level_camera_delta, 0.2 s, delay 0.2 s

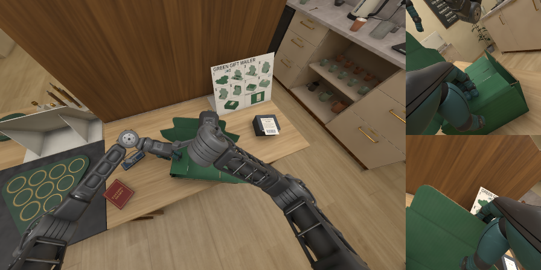R 10 446 284, 3 97 25, 8 -25 96, 60, tips 15 9 124, 21 85 125, 4 84 125, -12 85 122. L -144 636 233, 29 96 -1, -96 29 7, 37, tips 15 -20 125, 23 -70 125, 6 -73 126, -10 -40 66. Base. Head 0 60. Camera 1504, 0 87 50, 100 0 0

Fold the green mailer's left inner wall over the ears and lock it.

R500500499500500500499t500500500i500500500m500499500r500500500 L493509495499483505559t500530499i500463499m498462498r500500500 B500500500 E500500
